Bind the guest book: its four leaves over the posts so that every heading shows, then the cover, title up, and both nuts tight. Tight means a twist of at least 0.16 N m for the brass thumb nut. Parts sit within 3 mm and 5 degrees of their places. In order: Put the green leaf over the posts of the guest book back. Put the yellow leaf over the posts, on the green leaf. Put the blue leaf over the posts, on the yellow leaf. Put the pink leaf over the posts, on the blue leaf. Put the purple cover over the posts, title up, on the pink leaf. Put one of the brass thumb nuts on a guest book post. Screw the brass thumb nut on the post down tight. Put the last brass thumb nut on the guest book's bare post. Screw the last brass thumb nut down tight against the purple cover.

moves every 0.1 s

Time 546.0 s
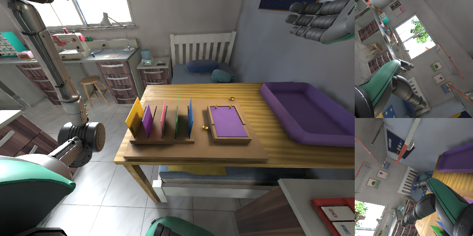C544 R545496318448494586583524551096t515488623i521606624m504606625r487607622l472604602e619532242 L449477364552483584585501447096t515512623i521394624m504394625r487393622l472396602e428569304 E519536

hold
B500502506
B501506521
B503511539
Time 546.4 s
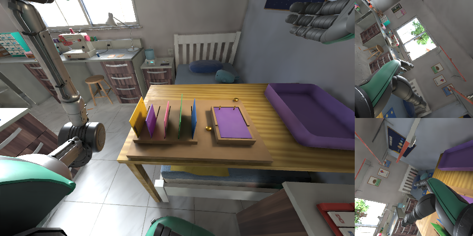C544 R546496318448494586582524551096t515488623i521606624m504606625r487607622l472604602e619532240 L449477364552483584585501447096t515512623i521394624m504394625r487393622l472396602e429569305 E519536

B504514549
B503513547
B502510535
B501504517
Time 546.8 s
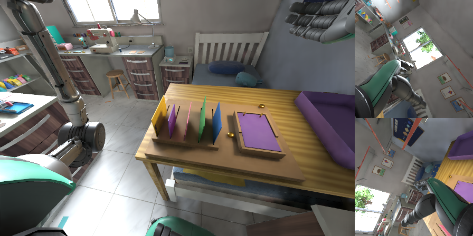C544 R545496318448495586583523551096t515488623i521606624m504606625r487607622l472604602e621532240 L449478364552483584585500447096t515512623i521394624m504394625r487393622l472396602e430569304 E519536

hold
L505498498
hold
hold
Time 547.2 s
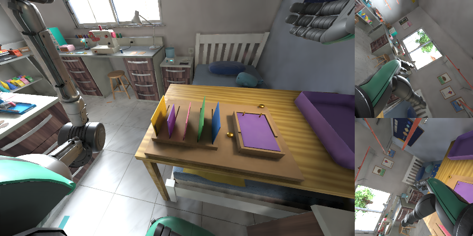C544 R546496318449494586583524551096t515488623i521606624m504606625r487607622l472604602e619532242 L449477364552483584585501447096t515512623i521394624m504394625r487393622l472396602e427569304 E519536

hold
hold
hold
hold
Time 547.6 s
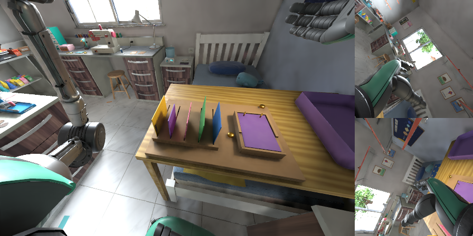C544 R545496318449494586583524551096t515488623i521606624m504606625r487607622l472604602e619532242 L449477364552483584585501447096t515512623i521394624m504394625r487393622l472396602e428569304 E519536

hold
E498500
E481504
E455510
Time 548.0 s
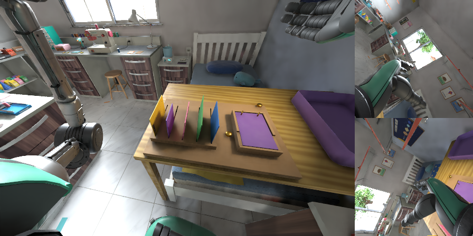C545 R542496320445494584581524554096t515488623i521606624m504606625r487607622l472604602e619531246 L444477362549483586587500450096t515512623i521394624m504394625r487393622l472396602e425569301 E517537

E430515
E422516
E438513
hold
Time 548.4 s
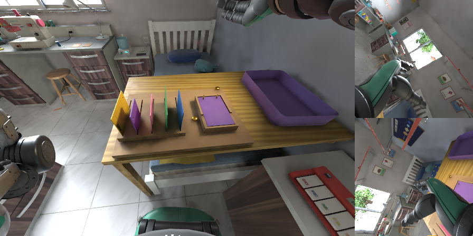C549 R514494328424494564562524575096t515488623i521606624m504606625r487607622l472604602e609530279 L408476340522483596597501477096t515512623i521394624m504394625r487393622l472396602e407568277 E500540

hold
hold
hold
hold
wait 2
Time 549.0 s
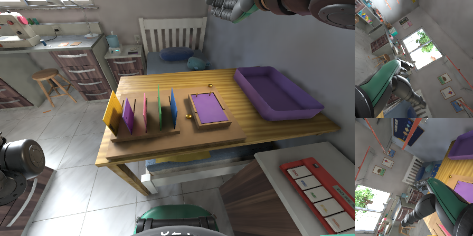C549 R511494329422494562559524577096t515488623i521606624m504606625r487607622l472604602e607530283 L405475337519483597598501480096t515512623i521394624m504394625r487393622l472396602e406567274 E498541

R500497499 L500497499e507499504
R500490498e498495500 L500490498e520495509
R500481498501500500500e497490498 L500482497e530488511
R501475498e497483496 L501475497501500500500e532481510
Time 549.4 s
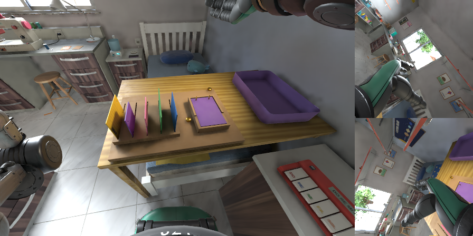C548 R511494330422494562559523577096t515488623i521606624m504606625r487607622l472604602e606533285 L405475339520482597598501480096t515512623i521394624m504394625r487393622l472396602e413570280 E498541

R500472498e497480496 L501472498e531476510
R500475499e497481497 L500474500e527476507
R500478500e498481496 L500478501e523477504
R500481501e499482495 L500482502e520480501
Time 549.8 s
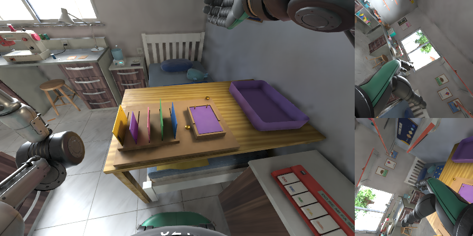C546 R511493334422494562559523577096t515488623i521606624m504606625r487607622l472604602e605535287 L405474342520482596598501480096t515512623i521394624m504394625r487393622l472396602e424570287 E498541

R500482501e499483495 L500483501e518481499
R500482501e499483496 L500482501e519479500
R500482500e499484496 L500482501499500500500e521479501
R500484501e499485496 L501484502e523479500
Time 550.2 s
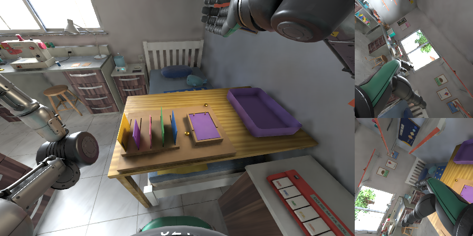C544 R511495337422494562559523577096t515488623i521606624m504606625r487607622l472604602e605537288 L405476346520482596598501480096t515512623i521394624m504394625r487393622l472396602e433571290 E498541

R500488501499500500500e500487496 L500489502e525483498
R500496501e499495498 L500496502e523491499
R500500501 L500500501e513497501
hold
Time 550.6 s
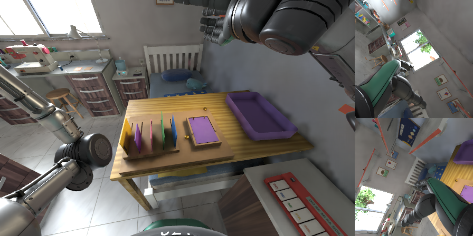C543 R511498339422495562559524577096t515488623i521606624m504606625r487607622l472604602e604539289 L404479348520483597598501480096t515512623i521394624m504394625r487393622l472396602e441571291 E498541

hold
hold
hold
Rr500499500
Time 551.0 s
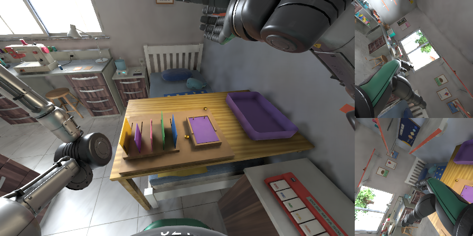C543 R511498339422495562559524577096t515488623i521606624m504606625r487607622l472604602e604539289 L404479348519483597598501480096t515512623i521394624m504394625r487393622l472396602e441571291 E498541

Ri501500500m501500500r500480501l501492504
Ri502500500m502500500r501448487l503463506
Ri502500500r502438457l507439486
Rr502459447l506447460
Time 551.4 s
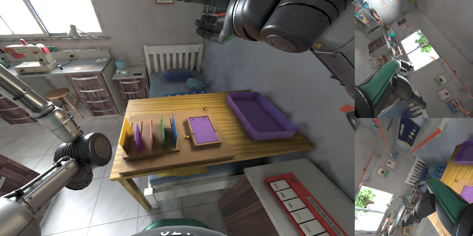C543 R511498339422495562559524577096t515488623i523605624m506606625r489545594l476551600e604539288 L404479348519483597598501480096t515512623i521394624m504394625r487393622l472396602e441571291 E498541

Rr502486461l505474456
Rr501498487
Rr500500498
R499500499t500502501i500494501m500497500r500500497l500500495
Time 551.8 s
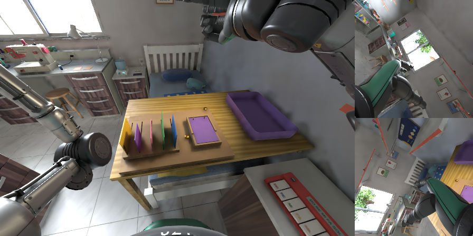C543 R511498339422495562559524577096t515488623i523605624m506606625r490540569l479539563e604539289 L404479348519483597598501480096t515512623i521394624m504394625r487393622l472396602e441571291 E498541

R497503498499498500500t500508501i500489501m500492500
R494506497497496501500t500511501i501486501m500488500l500500497
R489511494494493501500t500512501i501488500m500488500
R485515492493491501500t500512500i500489500m500488500
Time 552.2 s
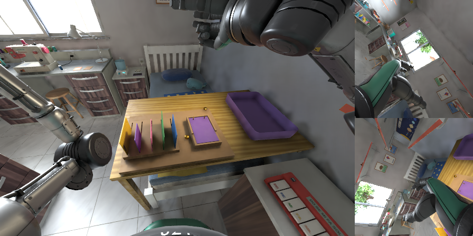C543 R507502337417497556553529580076t515500625i524589626m506593625r490540566l479539560e604540289 L404479348519483597598501480096t515512623i521394624m504394625r487393622l472396602e441571291 E498541

R488513494494492501500t500512500i500489500m500488500
R492509496495494501500t500512500i500488500m501488500
R496504498t500512500i500488500m501488500
R499501499t500511500i500495500m500488500
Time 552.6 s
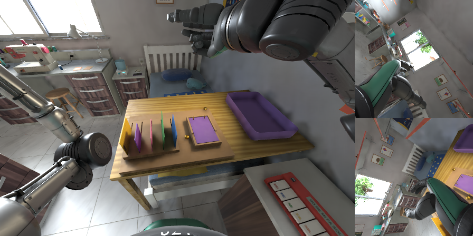C543 R504505335414499550547534581046t515515625i524574626m507578625r490540566l479539560e604542288 L404479348519483597598501480096t515512623i521394624m504394625r487393622l472396602e441571291 E498541

Rt500509500i500496500m500495500
Rt500502500m500496500
Ri500499500m500499500
Rt500505499i500496499m500495499r500501499l500500499
R498501499499499500500t500503500i500498500m500499500r500501500l500501500
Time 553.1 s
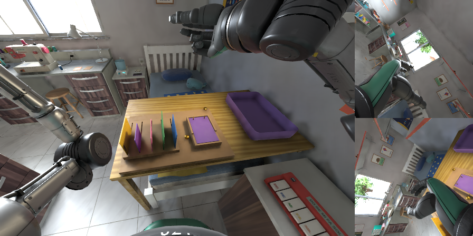C543 R504505335414500550547534581033t515522624i524570625m506570625r490540565l479539559e604542288 L404479348519483597598501480096t515512623i521394624m504394625r487393622l472396602e441571291 E498541

R494506498498497500500t500508499i499496499m500497499r500500499l500501499
R489512496495493501500t500499500i500502500m500501500r500500501l500500501
R484518492492490501500i500502500e500505499
R479523488489487502500e500506499
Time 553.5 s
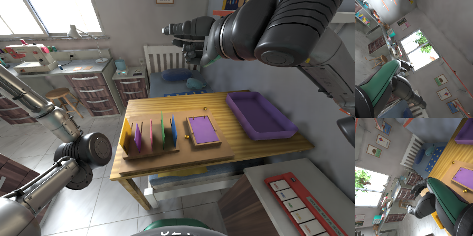C543 R498511332408503540537542583033t515523624i524571625m506571625r490540566l478539560e604544288 L404479348519483597598501480096t515512623i521394624m504394625r487393622l472396602e441571291 E498541

R474527483486483504500e500509498
R471529477483480506500e501512497
R470529471480478508500e499514497
R470526465477477511500e499516497
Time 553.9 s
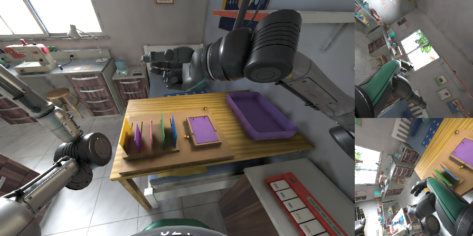C543 R485524321401500511508566575034t515522624i524571625m506571625r490540566l478539560e603548288 L404479348519483597598501480096t515512623i521394624m504394625r487393622l472396602e441571291 E498541

R471521460474477514500e499517496
R474514458471477518500e499518494
R479504460469478521500e499519493
R484496465466481524500e498521493
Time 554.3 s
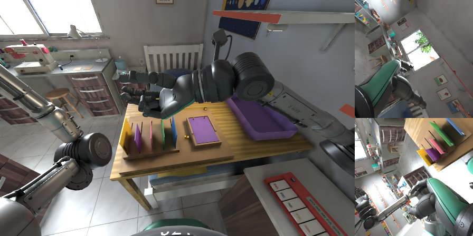C543 R475527303405471485468587537034t515522624i524571625m506571625r490540566l478539560e603556285 L404479348519483597598501480096t515512623i521394624m504394625r487393622l472396602e441571291 E498541

R490489473463485527500e499521491
R495485485460489528500e499522490
R501484500458494528500e498522488
R505488515456499527500e498523487
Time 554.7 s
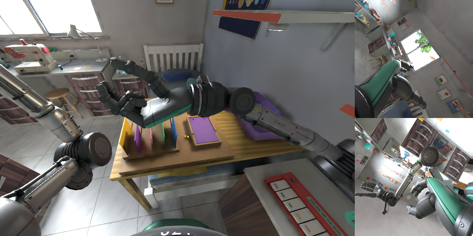C543 R475520300427432504432571481034t515522624i524571625m506571625r490540566l478539560e602565281 L404479348519483597598501480096t515512623i521394624m504394625r487393622l472396602e441571291 E498541

R508496528455504525500e498522486
R511509537453507522500e497522485
R512524543452510518500
R511540544452512513500
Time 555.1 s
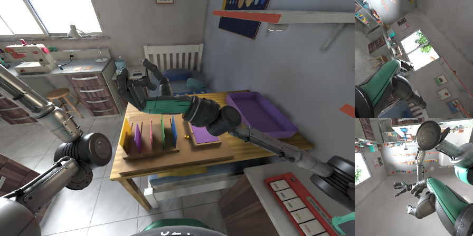C543 R480526318452437560413524456034t515522624i524571625m506571625r490540566l478539560e601574275 L404479348520483597598501480096t515512623i521394624m504394625r487393622l472396602e441571291 E498541

R511552540453512509500e498518484
R510563532455512504500e498517484
R509571522457512500500e498515484
R508574510459510498500e499512485
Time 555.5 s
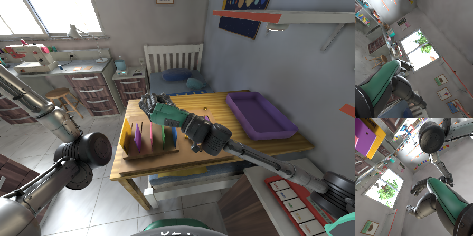C543 R485556332468487594406493467034t515522624i524571625m506571625r490540566l478539560e601581269 L404479348519483597598501480096t515512623i521394624m504394625r487393622l472396602e441571291 E498541

R507572500462508496500e499510486
R506568492465506495500e499509488
R505560486469504494500e499508490
R504552482474503494500e499507491
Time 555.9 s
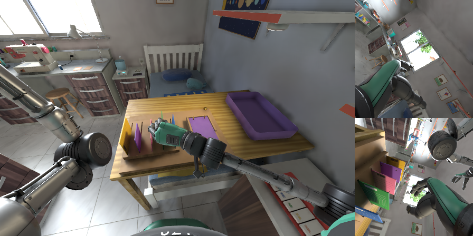C543 R488586328476536590403488480034t515522624i524571625m506571625r490540566l478539560e600585263 L404479348519483597598501480096t515512623i521394624m504394625r487393622l472396602e441571291 E498541

R504541481479502495500e499505492
R503531483483501496500e500503494
R502522487488500496500e499502497
R501513492493500498500
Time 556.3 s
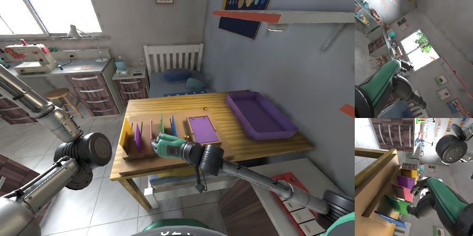C543 R489599321480556581402489483034t515522624i524571625m506571625r490540566l478539560e600587260 L404479348519483597598501480096t515512623i521394624m504394625r487393622l472396602e441571292 E498541

R501505497497500499500
hold
hold
hold
hold
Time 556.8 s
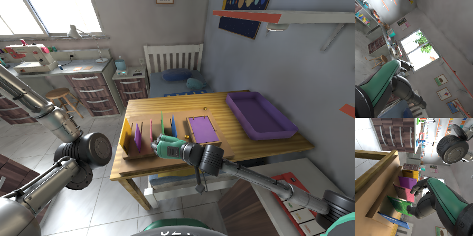C543 R489600321481557580402490484034t515522624i524571625m506571625r490540566l478539560e600587260 L404479348519483597598501480096t515512623i521394624m504394625r487393622l472396602e441571291 E498541

R499500506501500500500t500502500i500499500m500499500
R497502512t500504500i500496500m500496500
R496507520502500500500t500504500
R495510524t500504500i500496500m500496500
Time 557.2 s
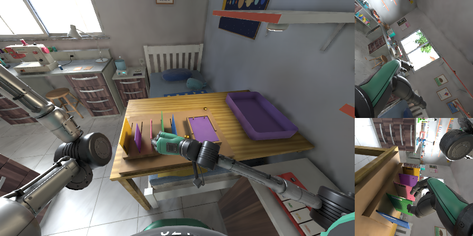C543 R488602328481555581402490483027t515526624i524568625m506567625r490540566l478539560e599587262 L404479348519483597598501480096t515512623i521394624m504394625r487393622l472396602e441571291 E498541

R496510521t500503500i500496500m500496500
R497508514t500503500i500496500m500496500
R499505506t500503500i500496500m500496500
Rt500504500i500496500m500496500
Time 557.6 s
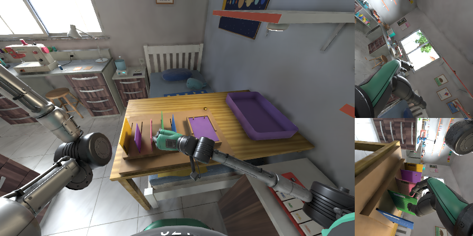C543 R487605333481555581402490483019t516529624i524563625m506563625r490540566l478539560e596587265 L404479348519483597598501480096t515512623i521394624m504394625r487393622l472396602e441571291 E498541

Ri500496500m500496500
Rt499503500i500495500m500496500
Rt499504500i500495500m500496500
Ri500495500m500496500
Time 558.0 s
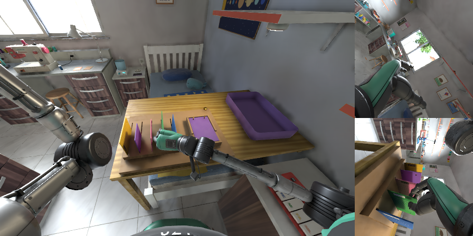C543 R487605333481555581402490483009t515534624i524557625m506558625r490540566l478539560e596587265 L404479348519483597598501480096t515512623i521394624m504394625r487393622l472396602e441571291 E498541

Rt500504500i500495500m500496500
Rt500504500i500495500m500495500
Rt500504500i500495500m500495500
Rt500504500
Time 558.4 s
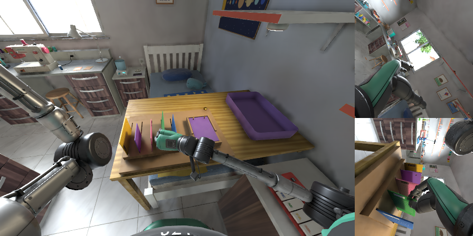C543 R487605333481555581402490483001t515537625i524552626m507553625r490540566l478539560e596587265 L404479348519483597598501480096t515512623i521394624m504394625r487393622l472396602e441571291 E498541

Rt501511496i498494497m499496497r500500499l501500499
Rt503527488i496487494m499489493r500500497l501500497
Rt506539477i495481489m498483488
Rt506538477i495480489m498482488r500500497l501500497
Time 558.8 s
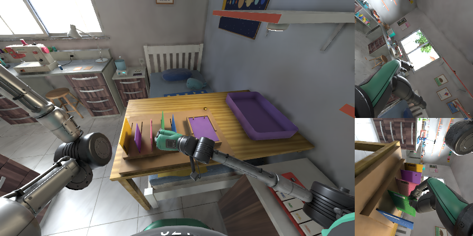C543 R487605332481555581402490483000t515540623i523551625m507552624r490540564l479539557e596587265 L404479348519483597598501480096t515512623i521394624m504394625r487393622l472396602e441571291 E498541

Rt506538478i495479490m497481489r500500497l501500497
R500497500i495479490r500500497
R501492501r500500497l500500498
R501484501i494480489m498481488r500500497l500500498
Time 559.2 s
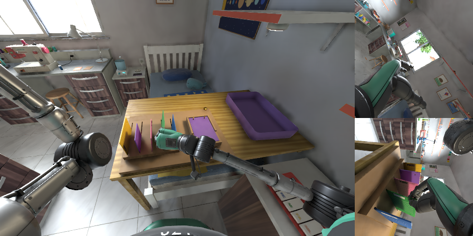C543 R487603333481555581402490483000t515540624i524551625m506552625r491540560l479539554e597586265 L404479348519483597598501480096t515512623i521394624m504394625r487393622l472396602e441571291 E498541

R502476500
R504468500500500499500r500501497l500501498
R505458501500500498500
R505450502500500497500
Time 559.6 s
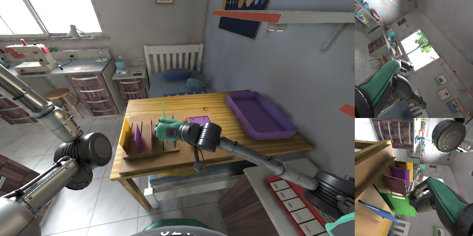C543 R489587333482555581402492483000t514540624i524551625m506552625r491541557l479540552e598582270 L404479348519483597598501480096t515512623i521394624m504394625r487393622l472396602e441571291 E498541

R508447502501500494500t507538477i494481490r499501499l500501499
R512452503501500489500
R518466504501499482500
R522482505501498476500r500502499l500501499
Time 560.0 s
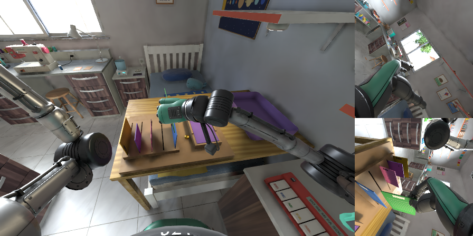C543 R496570334492556582402513482000t515540624i524550625m506552625r490542556l478541551e598570282 L404479348519483597598501480096t515512623i521394624m504394625r487393622l472396602e441571291 E498541

R524495506502498474500
R523502506502498474500
R523505506502498474500
R523506505501499474500
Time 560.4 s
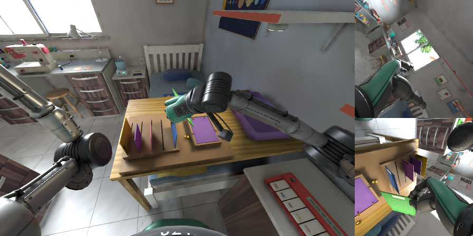C543 R506571337511553584415549481000t515540624i524550625m506552625r490543556l478542551e597561288 L404479348519483597598501480096t515512623i521394624m504394625r487393622l472396602e441571291 E498541

R523507505501499474500
R522509505502499474500
R522514505502498474500
R521518505502498474500
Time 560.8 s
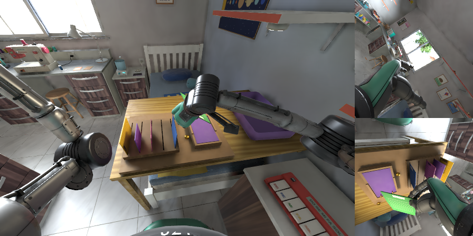C543 R517576339528542586441578481000t515540624i524550625m506552625r490543556l478542551e595555292 L404479348519483597598501480096t515512623i521394624m504394625r487393622l472396602e441571291 E498541

R520524504502499474500
R518530504502499474500
R518535504502498474500
R516538503501498475500
